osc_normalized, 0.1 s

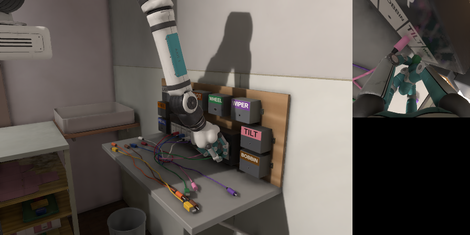R 655 -195 68, 58 -1 -81, -2 -100 0, 15, tips 0 -11 144, -20 6 98, 10 14 149, -9 15 146, 10 3 130. Base. Camera 85 -833 415, 51 83 -24, 85 -53 -2

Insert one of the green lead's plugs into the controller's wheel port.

[0.012, 0.004, 0.003, 0.000, 0.000, 0.000, 0.99, 0.000, 0.000, 0.000, 0.000, 0.000, 0.000, 0.000, 0.000, 0.000, 0.000, 0.000, 0.000, 0.000, 0.000, 0.000, 0.000, 0.000, 0.000]
